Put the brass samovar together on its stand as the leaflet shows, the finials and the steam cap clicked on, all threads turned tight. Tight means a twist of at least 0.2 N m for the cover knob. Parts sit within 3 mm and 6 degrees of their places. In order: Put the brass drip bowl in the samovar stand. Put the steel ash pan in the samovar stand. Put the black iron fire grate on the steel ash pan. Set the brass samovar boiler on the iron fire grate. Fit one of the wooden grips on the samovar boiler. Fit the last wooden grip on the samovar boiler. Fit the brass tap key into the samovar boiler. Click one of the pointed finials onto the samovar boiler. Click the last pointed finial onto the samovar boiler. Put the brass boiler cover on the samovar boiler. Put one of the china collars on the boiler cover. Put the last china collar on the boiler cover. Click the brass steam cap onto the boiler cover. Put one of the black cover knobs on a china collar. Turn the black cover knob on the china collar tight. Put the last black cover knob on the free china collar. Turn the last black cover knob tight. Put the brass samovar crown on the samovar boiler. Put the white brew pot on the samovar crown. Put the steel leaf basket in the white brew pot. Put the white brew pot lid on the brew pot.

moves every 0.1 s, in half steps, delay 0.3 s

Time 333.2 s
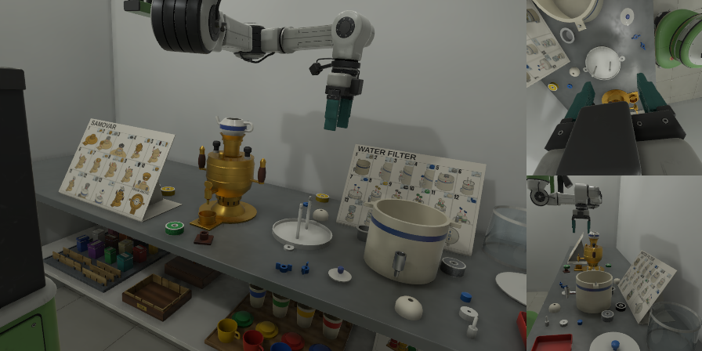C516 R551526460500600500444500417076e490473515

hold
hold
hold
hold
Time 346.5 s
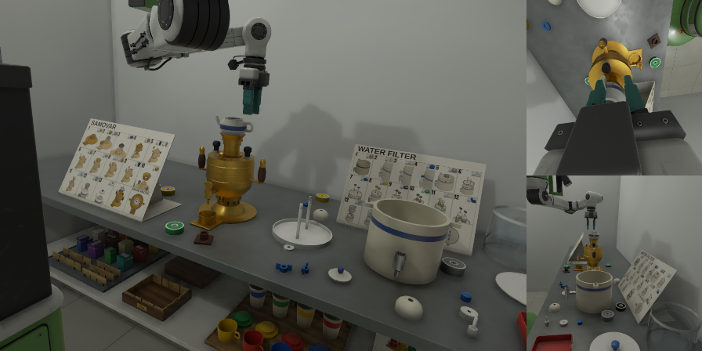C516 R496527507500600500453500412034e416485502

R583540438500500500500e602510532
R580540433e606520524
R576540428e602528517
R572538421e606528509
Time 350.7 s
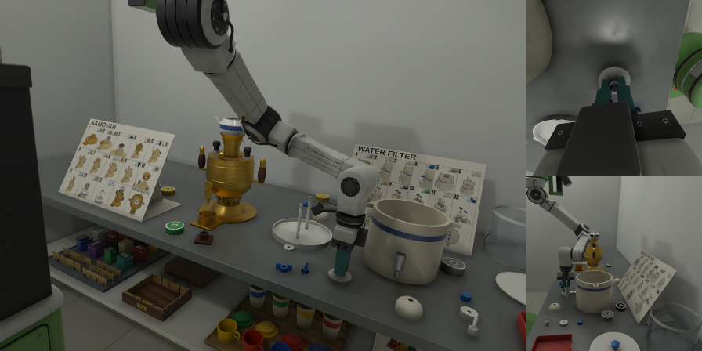C516 R559611432500600500453500412015e502529488

R500458500
R500432500
R500412500
R498398501e514456527
R497392502e514450527
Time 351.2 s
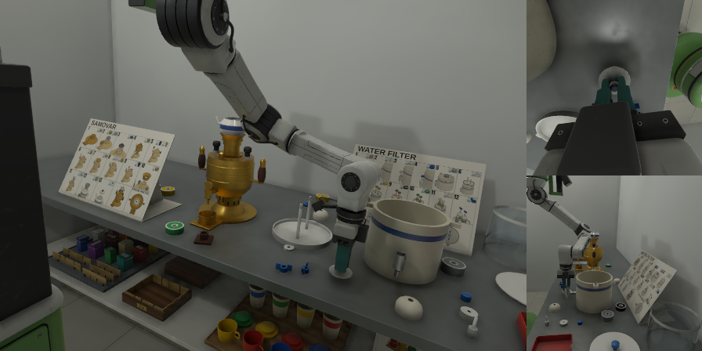C516 R559607432500600500453500412015e502528489

R489394512e503450529
R478398525
R466406538
R461412549
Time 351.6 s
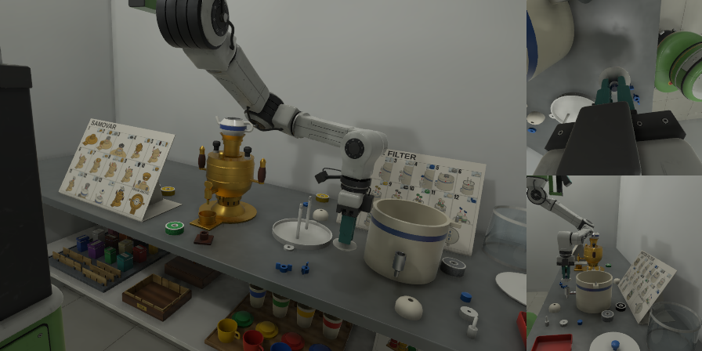C516 R559587433500600500453500412015e504519494

R463420562
R468426573
R469436582e431448541
R467444586
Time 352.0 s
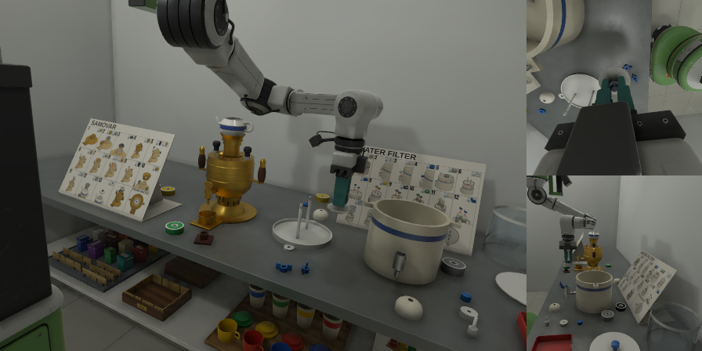C516 R552566440500600500453500412015e498509503

R461450588
R454454588
R448458587
R446458584
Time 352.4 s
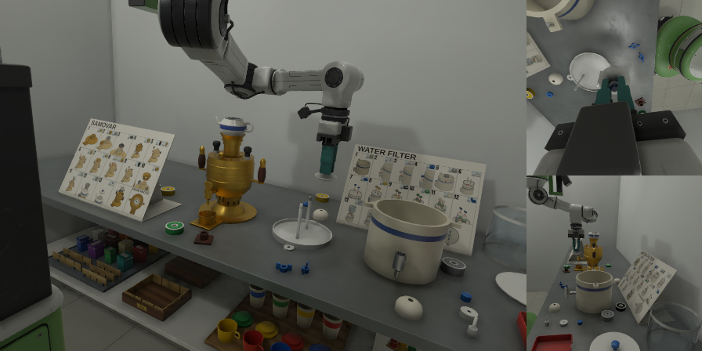C516 R544551459500600500453500412015e478497512

R441458580e401464505
R436458576e400464499
R428456572e403470489
R426456568e401472483
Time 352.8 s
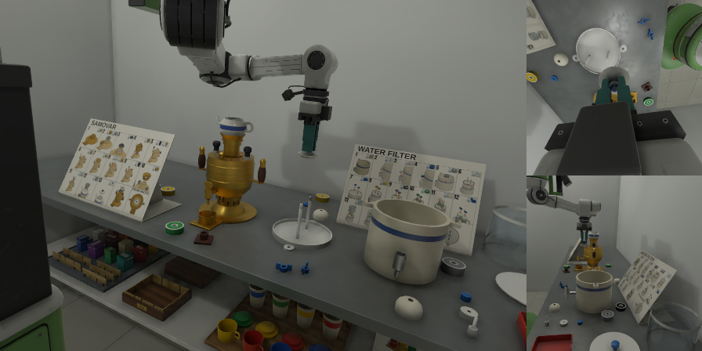C516 R533541478500600500453500412015e457490515

R422458563e402468478
R419458558e409486470
R414458552e412502464
R413458550e417506460
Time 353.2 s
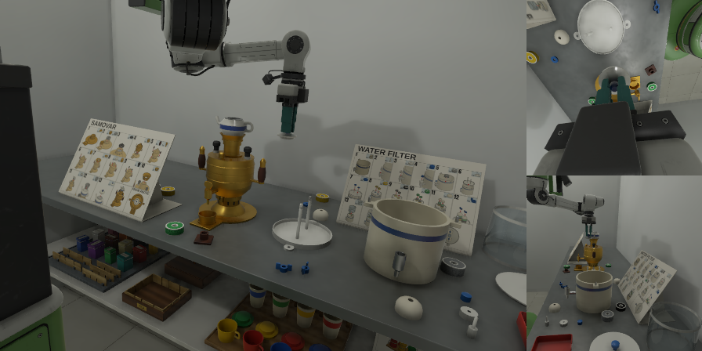C516 R520533491500600500453500412015e441486513

R418462557e427504461
R425464567e439502464
R429472573
R433482575e459506472
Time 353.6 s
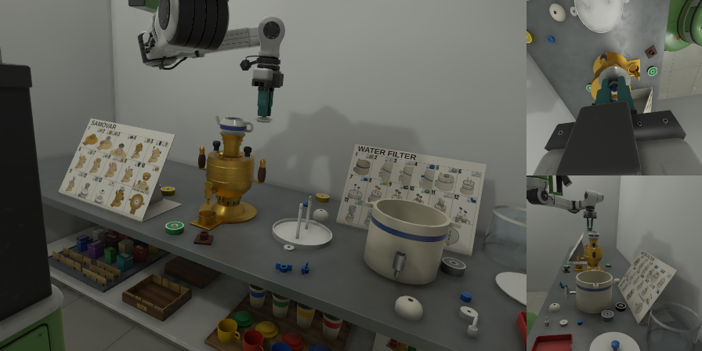C516 R502525503500600500453500412015e421484505

R443492566e474510479
R458502548e483504485
R478516528e485496489
R491528511e486498490
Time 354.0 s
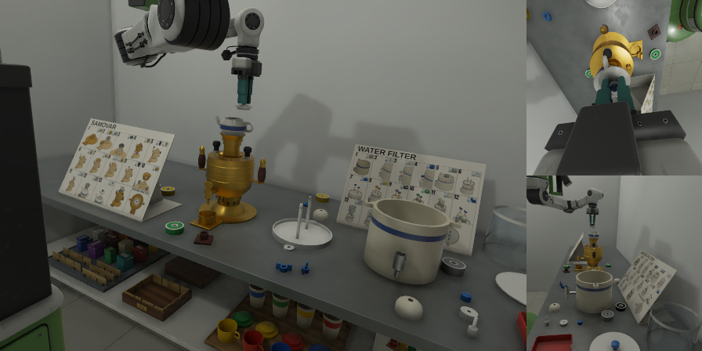C516 R486519518500600499453500412015e410485498

R498522504e498504497
Re499504498
hold
hold
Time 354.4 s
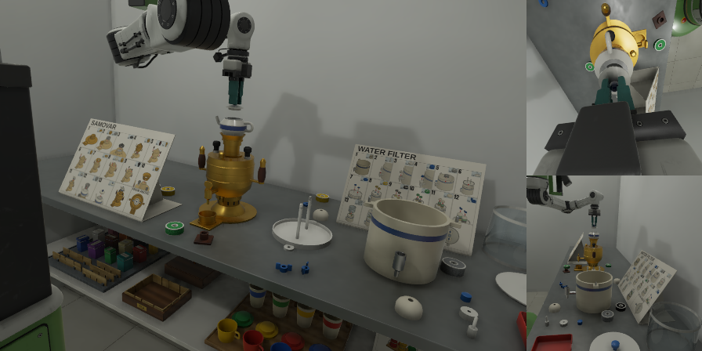C516 R480522525500600500453500412015e407485495

R501508497e496498498
R501516497501500502500e493492497
R500518500e496496498
R500516500
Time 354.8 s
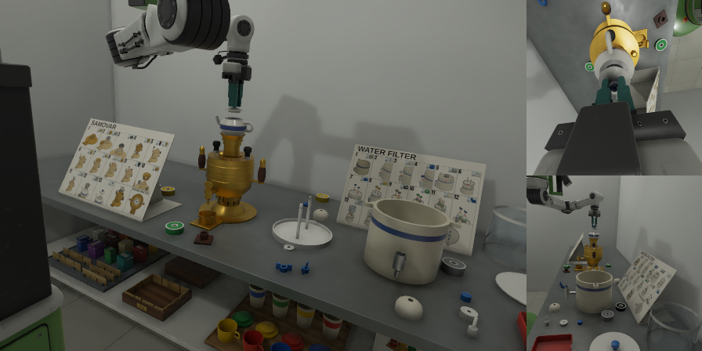C516 R480523525500600500453500412015e406486495

R500512500
R500508500
R500508500e500496500
R500508500e497490499
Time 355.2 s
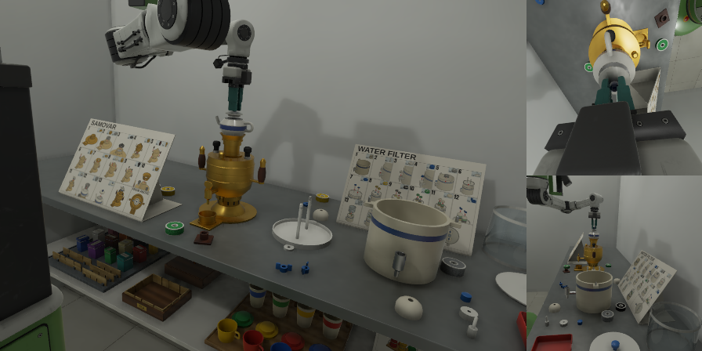C516 R480526525499600500453500412015e406485495

R500506500e493492497
R499506498
hold
hold
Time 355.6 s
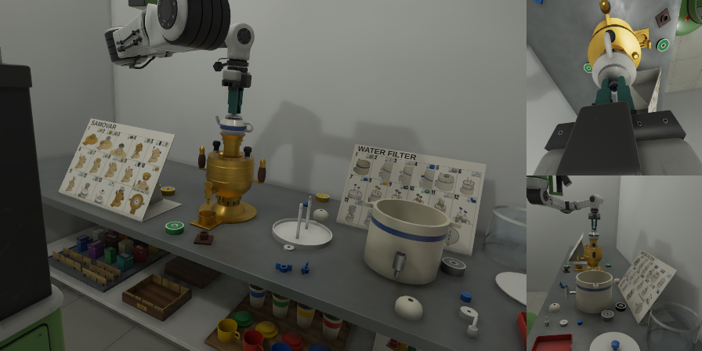C516 R480529525499600500453500412015e405485494

hold
R500500500500500500510
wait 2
R500498500
hold
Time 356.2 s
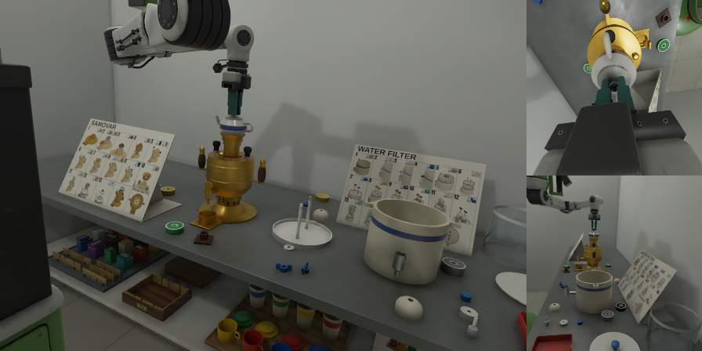C516 R480529525499600500453500412015e405485494

hold
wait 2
R502480499e505502504
R502460499500500500540e503496505
R498450494500500500540e506498505
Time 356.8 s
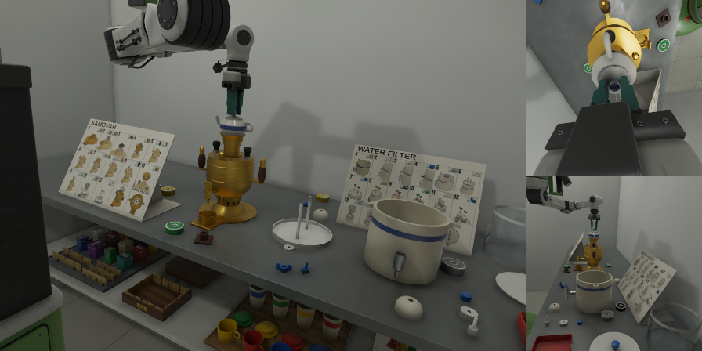C516 R480529525499600500453500412025e405485494

R491452487500500500540e503506501
R483468468500500500540e484502487
R471486447500500500540e465496471
R463496428500500500540e454500459
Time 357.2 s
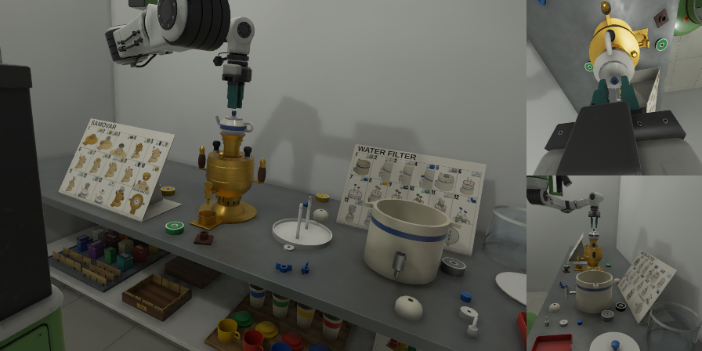C516 R480523525499600500453500412028e406485495

R457498420498500501539e449502450
R456500419e448494446
R459500424e450492445
R470500438e461484454
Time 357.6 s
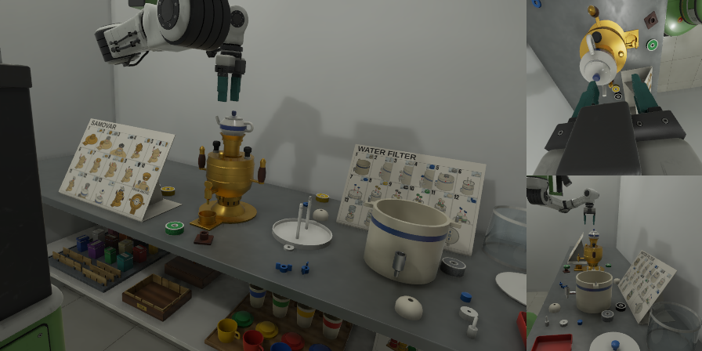C516 R474518514500600501453501412064e400485490

R479500459e476488468
R489500481e486492483
R497500495e494502495
Re501504502
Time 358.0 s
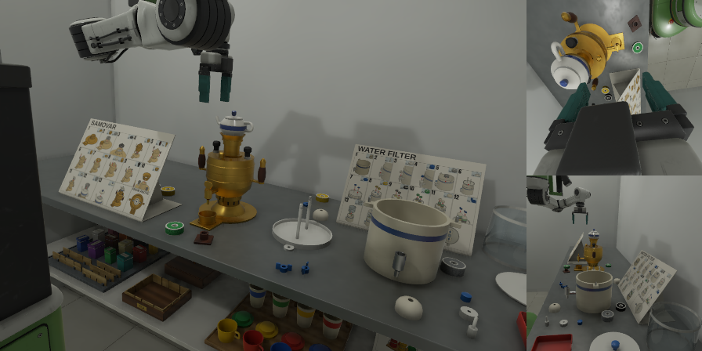C516 R466518499499600501453500412094e390483479

hold
hold
hold
hold
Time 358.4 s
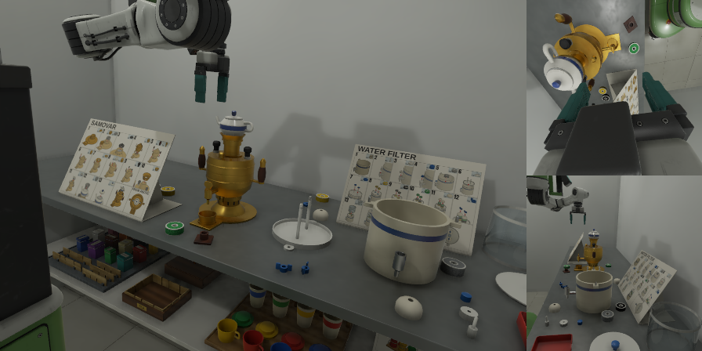C516 R465518496499600500453500412094e389483476

hold
hold
hold
hold
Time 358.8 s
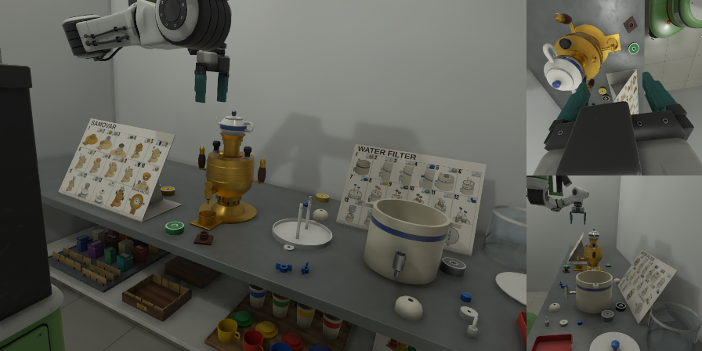C516 R465518496499600500453500412094e389483477

hold
hold
hold
hold
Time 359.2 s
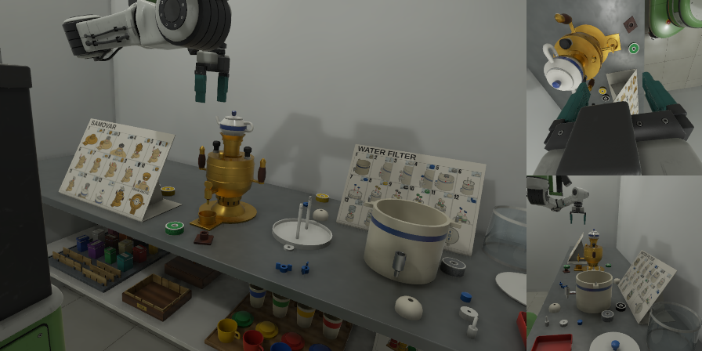C516 R465518496499600500453500412094e389483477

done
